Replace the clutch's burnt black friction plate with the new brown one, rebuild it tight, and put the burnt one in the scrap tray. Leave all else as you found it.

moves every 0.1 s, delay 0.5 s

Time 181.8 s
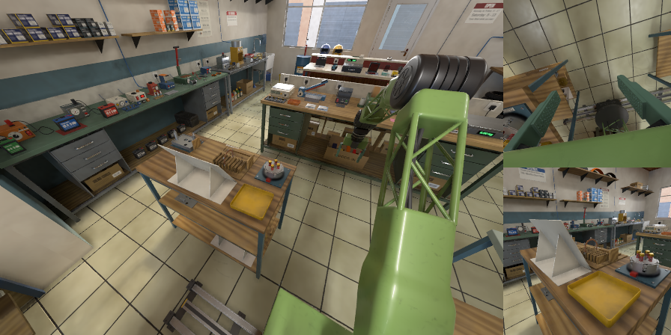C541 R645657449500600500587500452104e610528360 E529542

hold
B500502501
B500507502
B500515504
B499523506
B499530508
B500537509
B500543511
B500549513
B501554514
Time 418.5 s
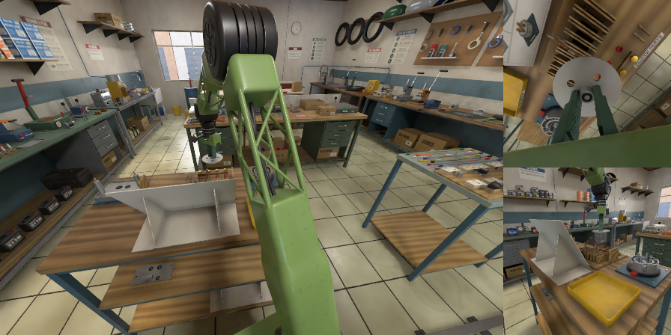C532 R444608445500600501418500558021e491491355 E478532

R458512491
R463521492
R469531494
R475539495
R482546496
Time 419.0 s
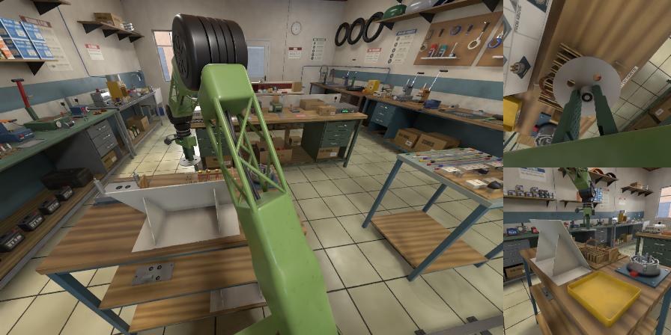C532 R416608439500600501418500558021e476496354 E478532

R488547497
R494542499
R498535499
R499525499
R499516500
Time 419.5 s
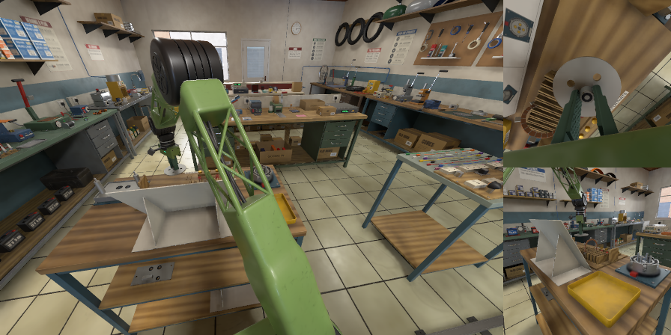C532 R398624435500600500418500558021e463505359 E478532

R500507500
hold
hold
R500507500
R500515500
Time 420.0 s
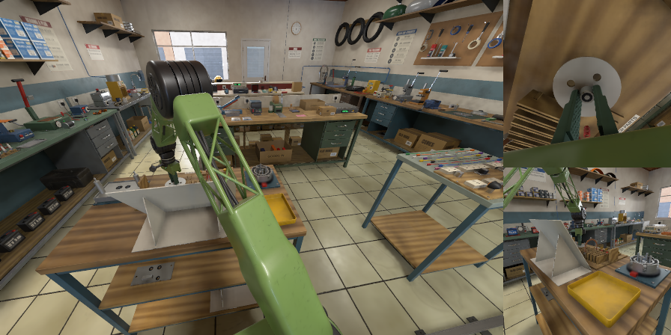C532 R396644434500600500418499558021e457512364 E478532

R500516500
R500511500
R500505500
hold
hold
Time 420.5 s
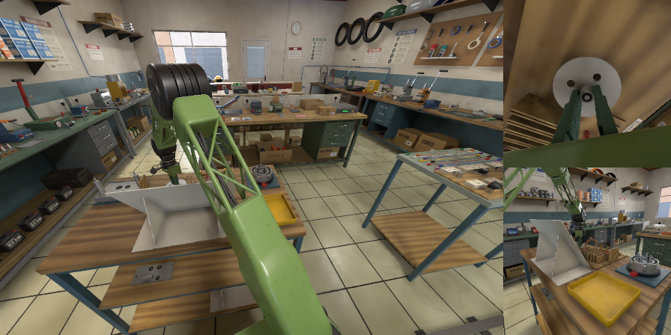C531 R396647434500600501418499558021e456514365 E478532

R500501500500500500510
R500501500500500500508
hold
hold
R500494500
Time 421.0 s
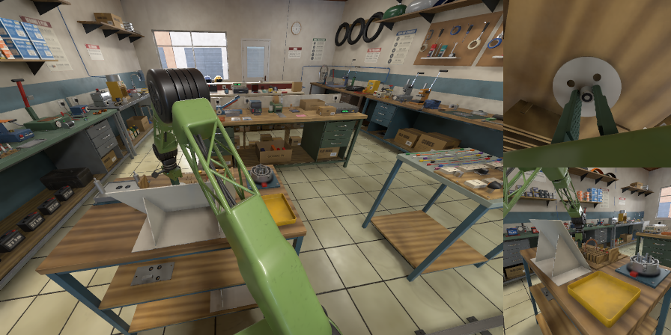C531 R396651434500600500418499558021e455515366 E478532

R500484500
R502471500500502500500
R504461501500505500500
R508458502500507500500
R513458503501507499500
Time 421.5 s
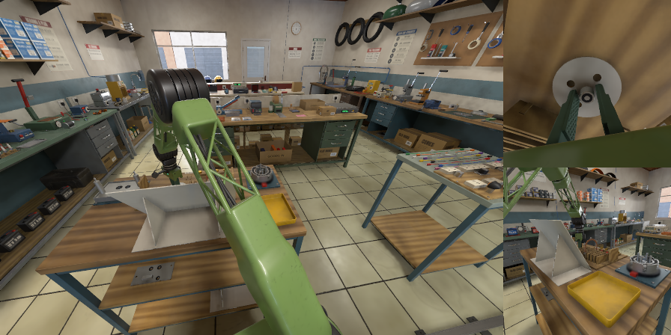C532 R396650434500600500418500558029e455515366 E478532

R518462504501507499500
R523466505500507499500
R529471507500507500500
R534475508500507500500
R539478509500508499500
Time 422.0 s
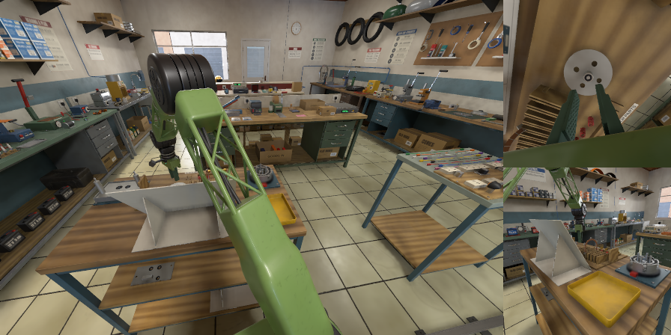C532 R399631435500600501424499565029e463506360 E478532

R543482510500508499500
R548486511500508499500
R552490511500509499500
R552494512500509499500
R552496511500509499500
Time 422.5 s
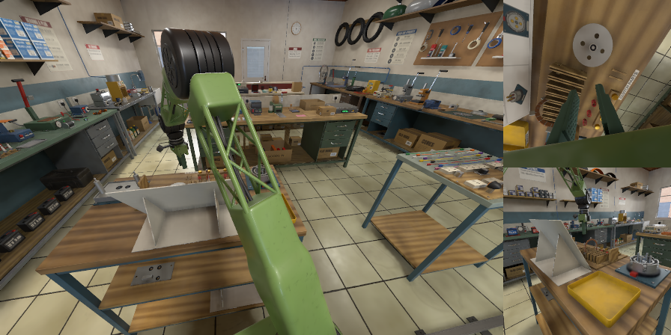C531 R415615439501600502434499575029e475497356 E478532

R552499512500509499500
R553501512501509499500
R553502512501509499500
R553504511500509499500
R552508512500509499500
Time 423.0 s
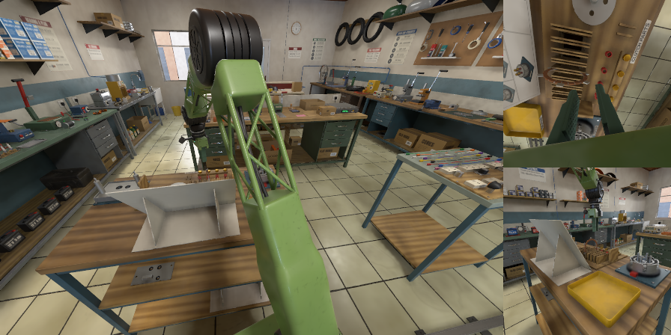C531 R443610445502600502447500585029e491491356 E478532

R551510512500509499500
R548514511500508499500
R544519510500508499500
R538523508501508499500
R531529507501507499500
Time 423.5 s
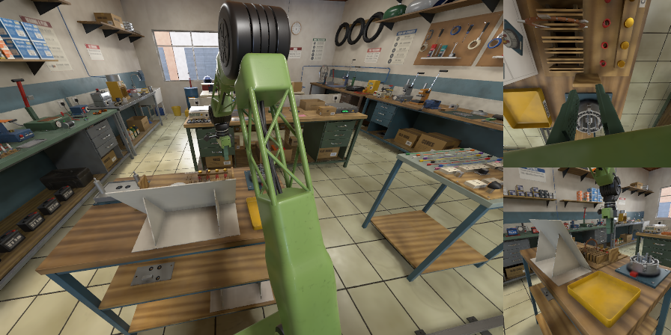C532 R471612452503600502462500593029e504489358 E478532

R522531506500506499500
R514531503500506499500
R508527501500505500500
R503519501500503500500
R501512500
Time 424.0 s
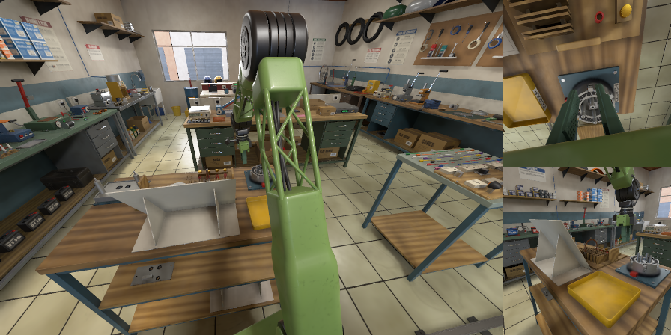C531 R494623457504600502476499597029e513492365 E478532

hold
hold
hold
hold
R500505500500500500493
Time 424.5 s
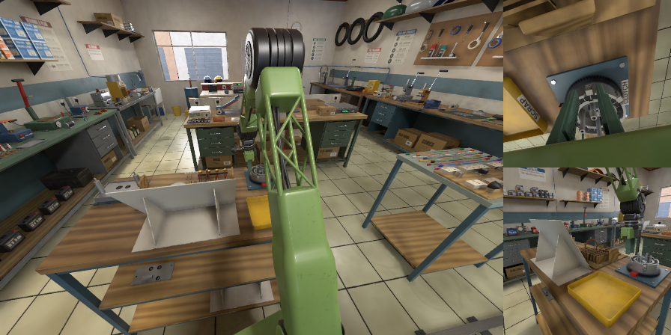C532 R498636458505600501483500599029e514496372 E478532

R500510500
R499511501
R499508501
R500505500
hold
hold
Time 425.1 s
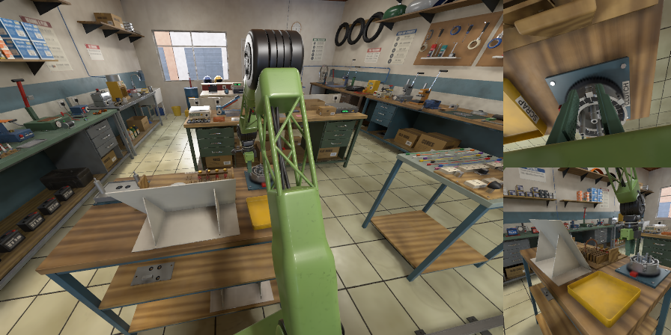C531 R498637458505600501483500599026e514497374 E478532

hold
R500500500500500500478
hold
hold
hold
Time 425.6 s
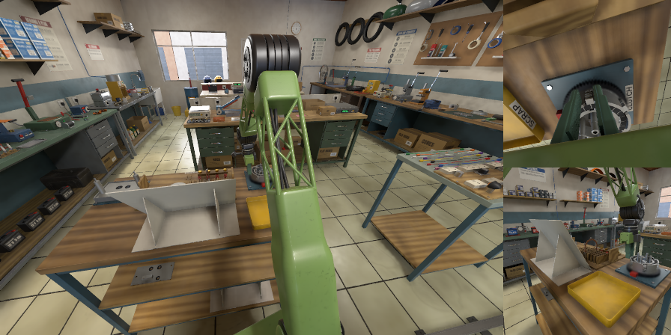C531 R498640458505600501483500599022e513498375 E478532

R500499500
R500496500
R500492500
R500488500
R500487500
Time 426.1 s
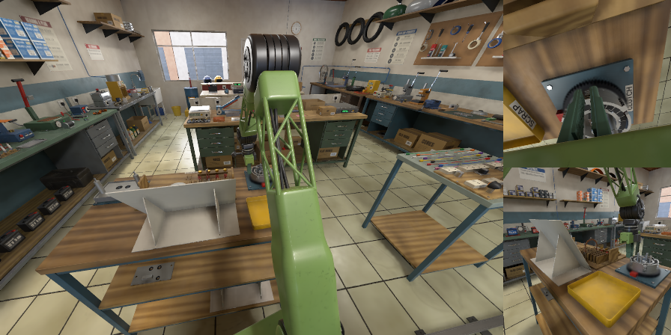C531 R498640458505600501483500599012e513498375 E478532

R500488500
R500491500
R500495500
hold
hold
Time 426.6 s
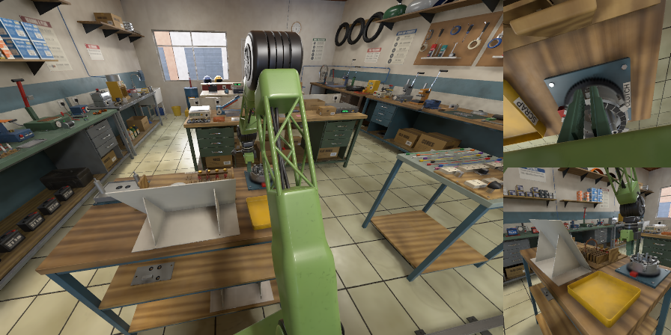C531 R498636458505600501483500599012e514496373 E478532

R500493499
R500485497
R502483487
R504486475
R505490461
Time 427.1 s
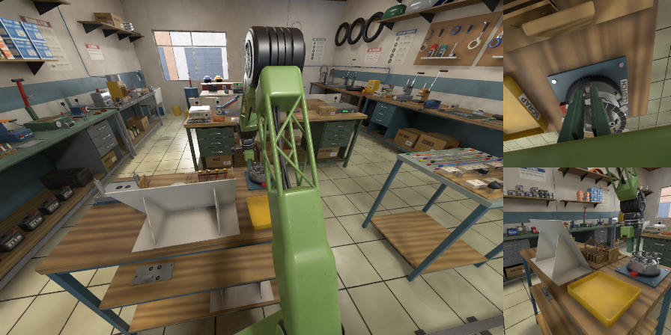C532 R498633458505600501483500599012e514495371 E478532

R506493452
R507496448
R508497447
R507499447
R507500448
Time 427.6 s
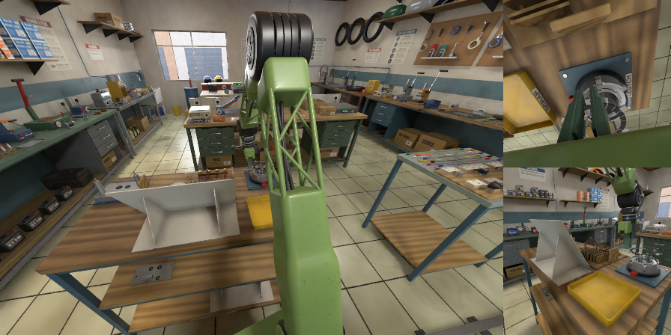C532 R499626448505600501483499599012e516489361 E478532

R507503449
R507506452
R506510457
R505513464
R504516470
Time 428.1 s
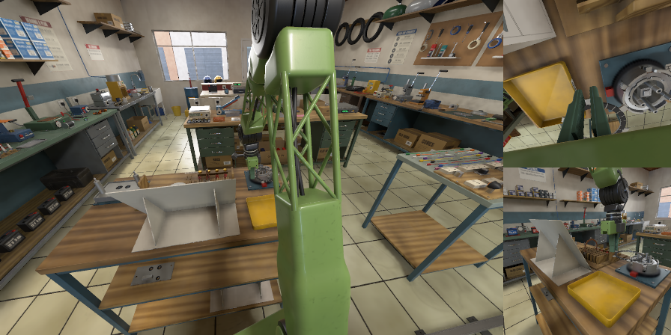C531 R503625419505600502483499599012e519478341 E478532

R503519475
R502522481
R502523487
R501520493
R501515497
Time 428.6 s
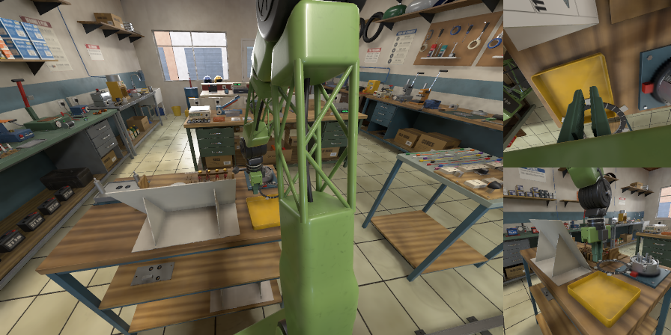C531 R506631397505600501483500599012e521474331 E478532

R500508499
hold
hold
hold
R500510501
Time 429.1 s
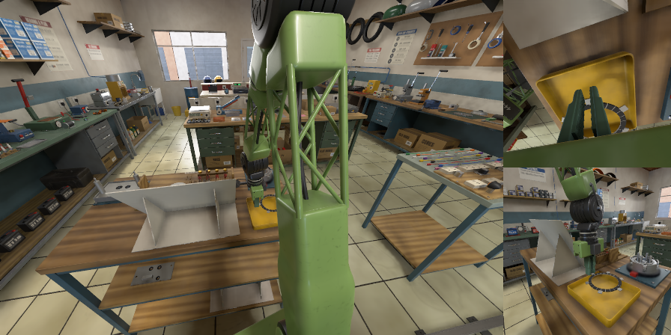C532 R507642391505600501483500599012e519477338 E478532

R500520500500500501500
R499524501500500502500
R499520500500500503500
R499516500500500503500
R500511500500500502500
R500505499
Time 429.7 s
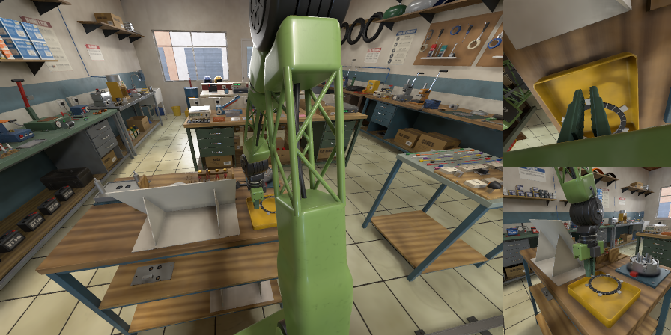C531 R507646391505600501483500599012e517479343 E478532

hold
hold
hold
R500500500500500500510
R500500500500500500505
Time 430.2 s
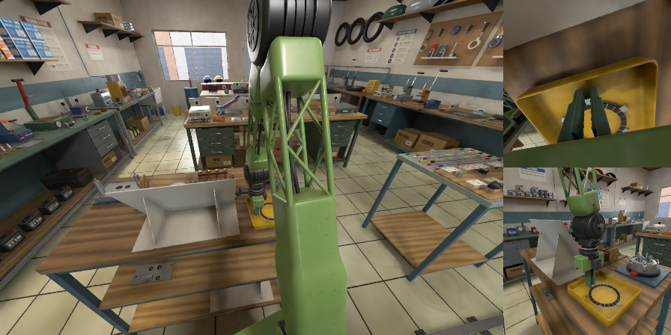C532 R507655391501600501483499599012e516483351 E478532

R500500500
hold
R500499501
R500490500
R499478500500500501500
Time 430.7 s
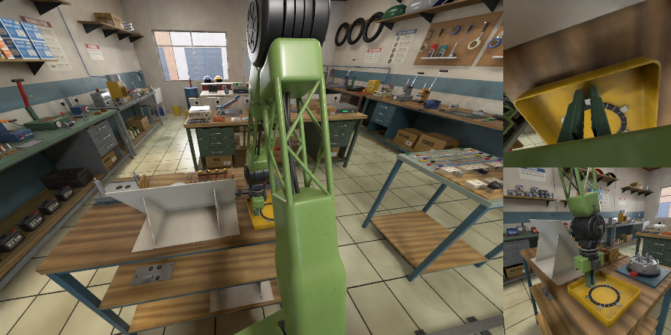C531 R507655391500600501483499599017e517483351 E478532

R497468500499500505500
R496463501498500509500
R494459501498500513500
R489457503498500515500
R485458507497500516500
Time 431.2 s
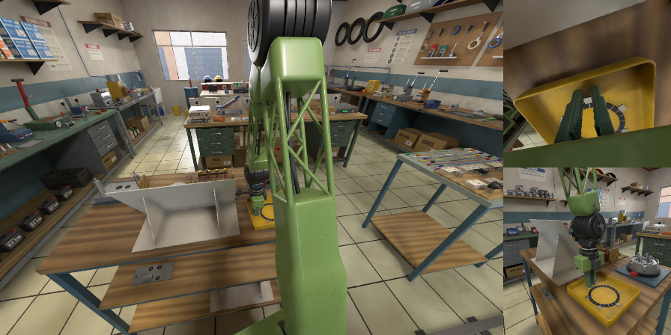C532 R507652391500600501483499599017e518481346 E478532

R482461510497500516500
R480465512497500516500
R477470514497500515500
R474475517497500515500
R471479520498500515500
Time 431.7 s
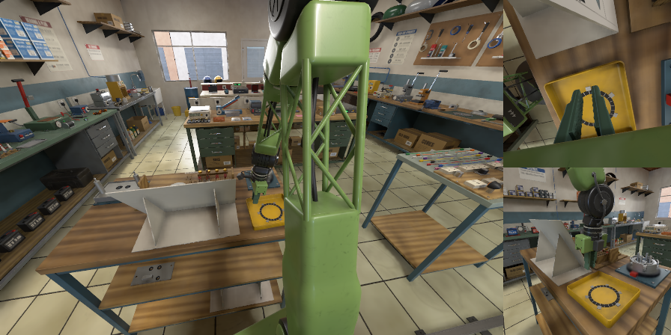C532 R503630392480598497484499599017e527473328 E478532

R468483523498500516500
R464486525497500517500
R461491528497500517500
R460495529497500518500
R459497530496500519500
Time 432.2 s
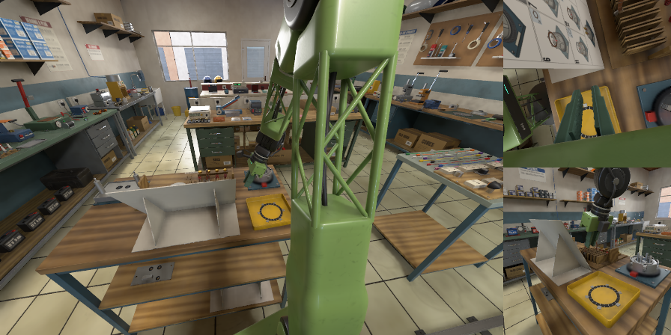C531 R490613400454588493483500599017e529472327 E478532

R459499531496500519500
R459500530497500519500
R460502530497500519500
R464506527497501518500
R469510523497501515500
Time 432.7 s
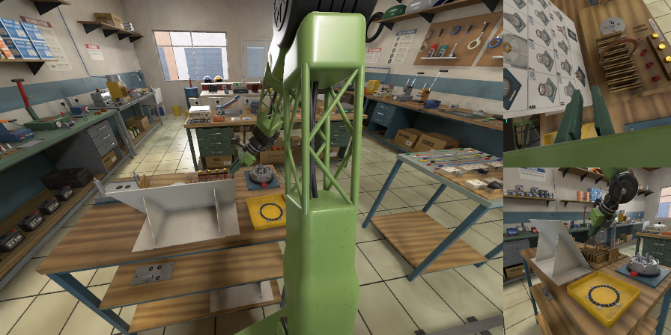C531 R470607414429570488483499599017e526479345 E478532

R479512516498500511500
R488514509499500507500
R495509503
hold
R500501500
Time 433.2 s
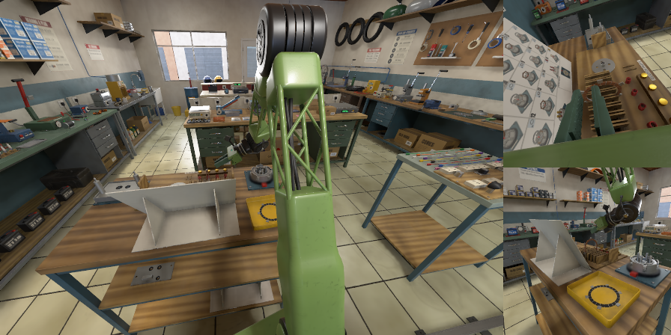C532 R450607429411543485483500599017e519492368 E478532

hold
hold
hold
R493503498500500501507
R487506496
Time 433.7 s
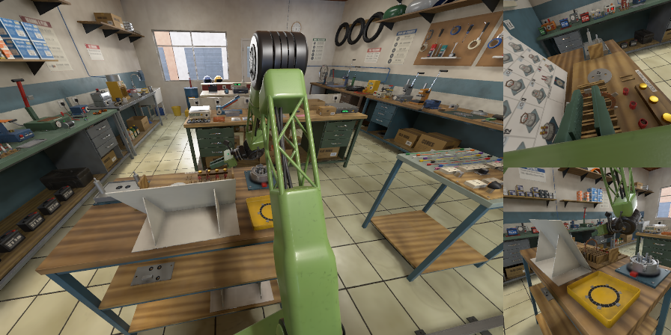C531 R445611433407535485483499599017e517497374 E478532

R485506497
R488504497
R491504498
R492504499
R495502500
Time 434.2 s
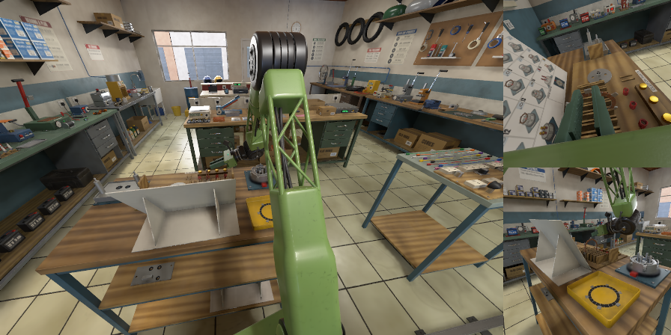C531 R443612432407534485483499599021e515498375 E478532

hold
hold
R500500500500500499476
hold
hold
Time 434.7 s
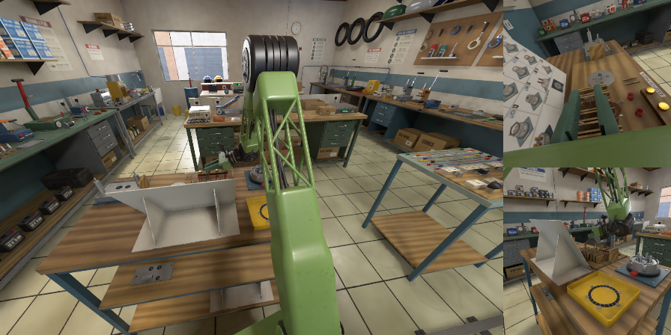C531 R438614431407534485483499599024e512499376 E478532

hold
hold
hold
hold
R501495500
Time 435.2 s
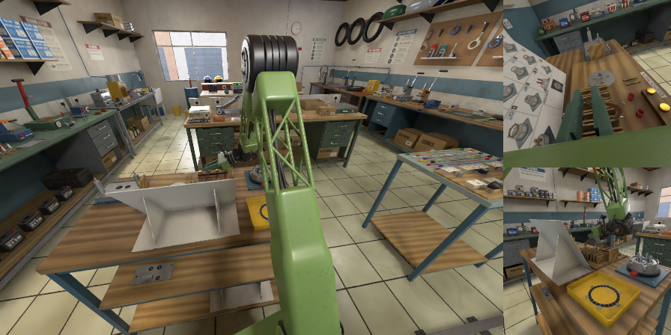C531 R437614431407535485483499599012e512499375 E478532

R501489500
R500483500
R499480500
R500483499
R500489500
R500495501
R500498500500500501500
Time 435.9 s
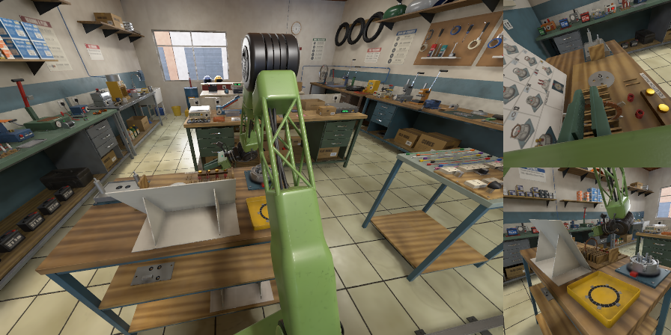C531 R438611431407535485483500599012e512497373 E478532

hold
hold
R500490499500500499500
R501481500500500498500
R506477502501500492500
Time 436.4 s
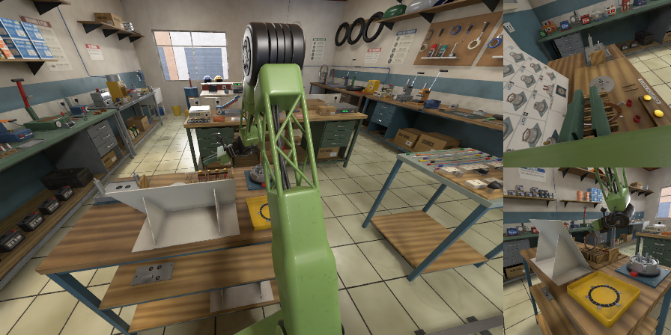C531 R437605431407534485483499599012e513494369 E478532

R512481506502500487500
R520483508503500484500
R526488512503501483500
R529493514503500482500
R530497514503500482500
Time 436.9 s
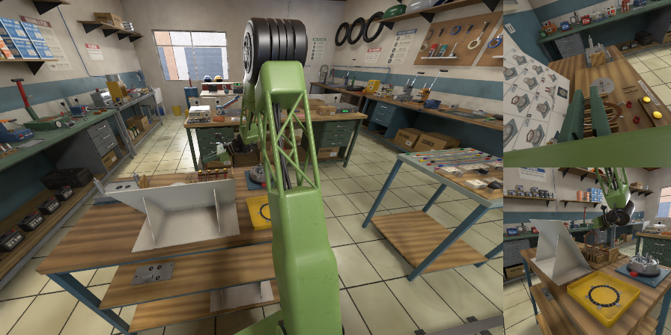C531 R438600431408537485483500599012e515490364 E478532

R531500515503500482500
R532501515503500482500
R533503515503500482500
R533503515503500482500
R533505515503500482500
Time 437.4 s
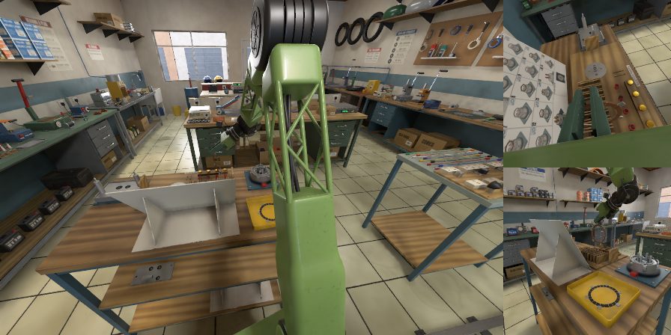C532 R452593438426566488484500599012e519484353 E478532

R533508515503500481500
R532511514503500481500
R531514513503500482500
R529518513503500482500
R527522512503500482500
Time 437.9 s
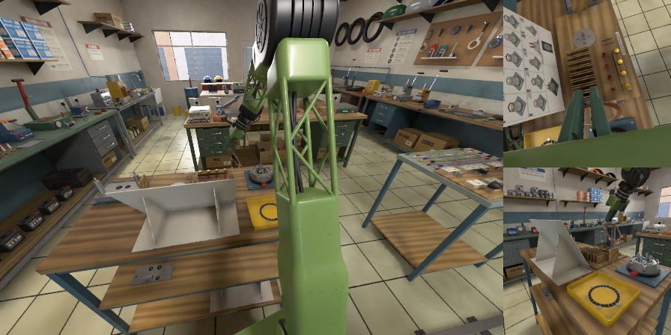C531 R468594445448585492484500599012e521483352 E478532

R524526510502500482500
R522527508502500481500
R519529507503500481500
R515531505503500482500
R513532504503500482500
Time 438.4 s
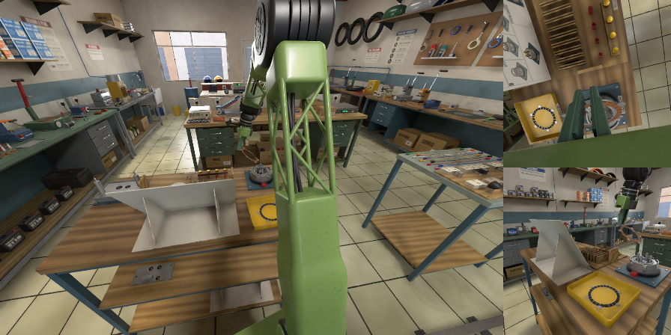C531 R485601453478598497484499599012e519485355 E478532

R511531503503500481500
R509532502502500482500
R507532501502500484500
R503532500501499490500
R501530499
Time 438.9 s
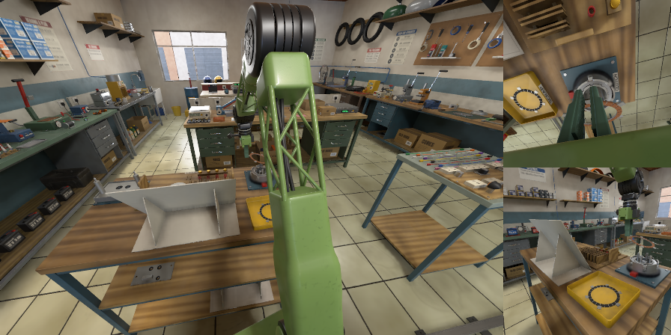C532 R496616457511599502484500599012e512490363 E478532

R500523500500500500500
R500515499
R500507499
hold
hold
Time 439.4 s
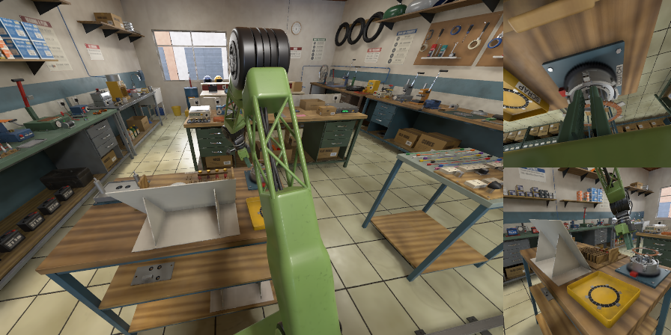C531 R499632458536593506483500599012e504498372 E478532

hold
R500500500500499499500
R500501500501499498500
R499501500
hold
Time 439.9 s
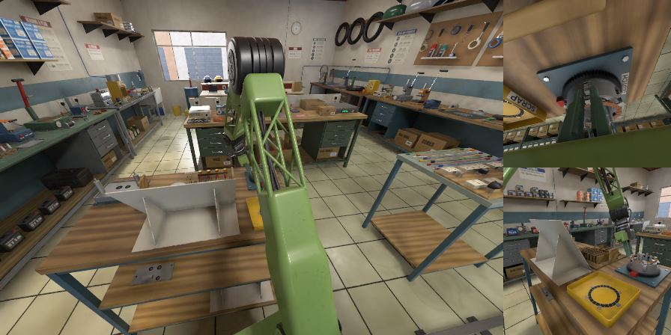C531 R500638458535593506484500599012e503500374 E478532

hold
R500503500
R500506500
R500508500
R500507500
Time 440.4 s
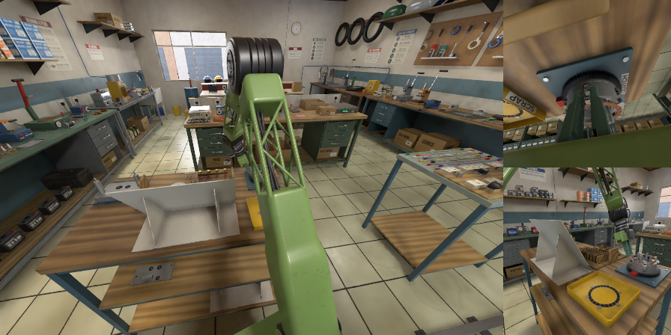C531 R499638458537593507483499598012e503500374 E478532

R500504500
hold
R500501500
hold
R500501500500500500517
hold
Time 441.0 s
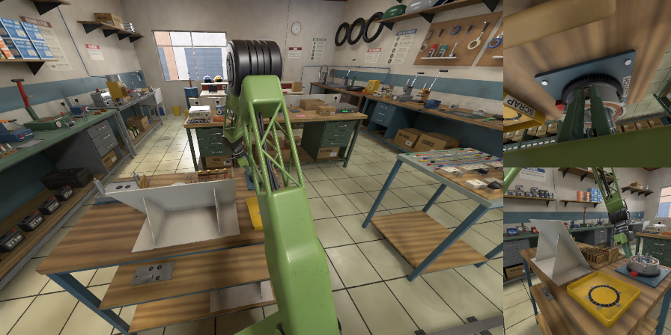C532 R499641458537593507483499598012e502501376 E478532

hold
hold
R500498500
R500490500
R500481500500499501500
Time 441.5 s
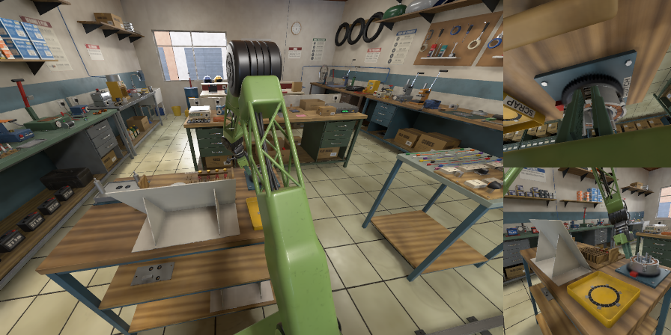C531 R499641458537593507483499598027e502501376 E478532

R494475499500497502500
R487475498499496502500
R473480495499494503500
R462486492499492504500
R454492490499491504500
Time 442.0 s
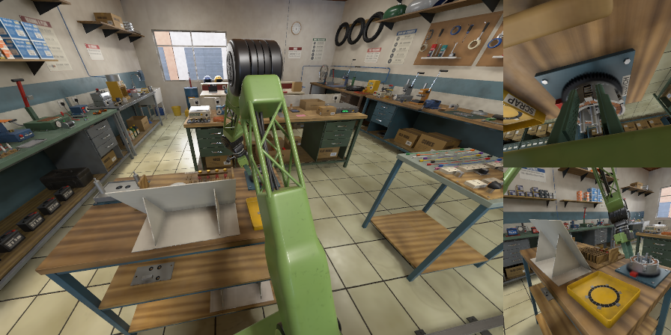C532 R499637458536593507482499598029e503499374 E478532

R449497490498490504500
R447499489498489505500
R447500488498490505500
R448500488498490505500
R448501488497490505500
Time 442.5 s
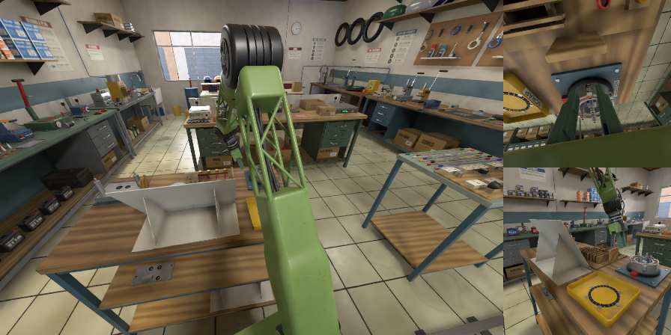C531 R483628455530595510470499595029e499495366 E478532

R448501488497490505500
R447501489497489505500
R447501488497489505500
R448502488497490505500
R448504488497490505500
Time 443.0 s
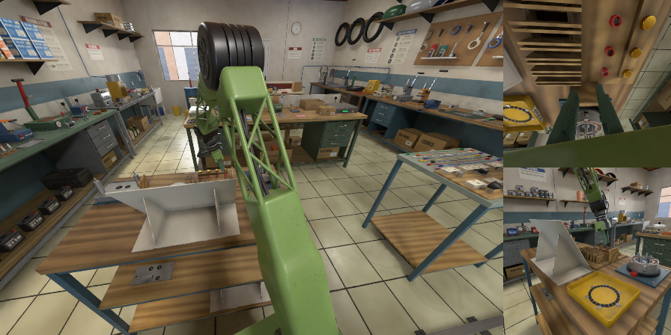C531 R455628448520597511452500588029e487496362 E478532

R448505488497490505500
R449508488496490504500
R450511488496490504500
R456515490497491504500
R463517491497492503500
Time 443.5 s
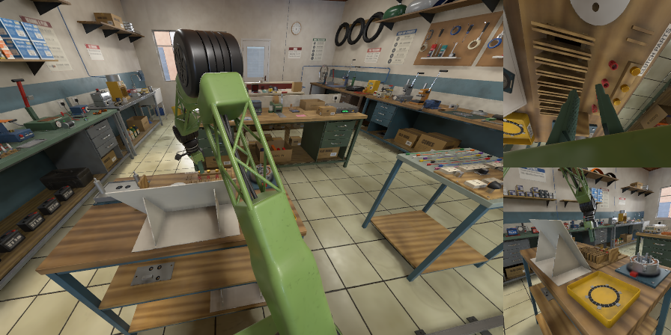C531 R426629442510599508436500577029e475499360 E478532

R473519493497493503500
R481522495498494502500
R490518497499496502500
R495515499499497501500
R499507499499499501500
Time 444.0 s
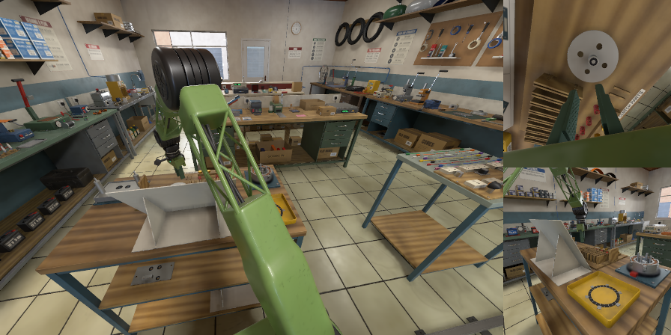C531 R401635436503600503423500564029e462507361 E478532

hold
R500500500
hold
hold
hold
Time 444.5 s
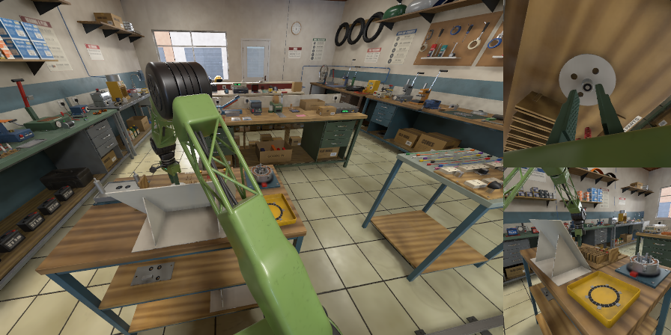C532 R396644434500600500419500559029e457512364 E478532

R500509500
R500517501
R500518501
R500512500
R500506500
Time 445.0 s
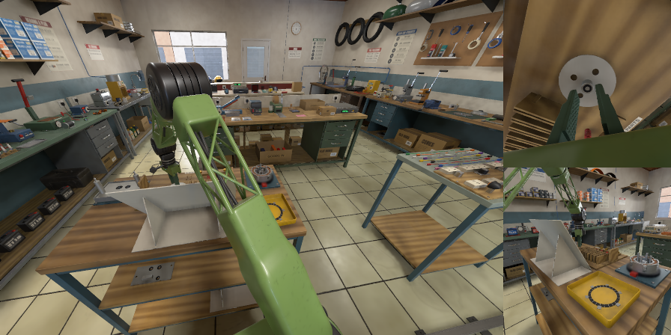C531 R396644434500600500419500559029e457512364 E478532

hold
hold
hold
R500500500500500500481
hold
